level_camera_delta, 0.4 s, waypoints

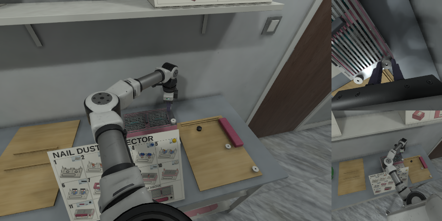R 18 562 609, 0 100 0, 12 0 99, 25. Base. Camera 672, 0 70 72, 100 0 0

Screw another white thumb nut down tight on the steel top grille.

R499499500500606500489 B500500500
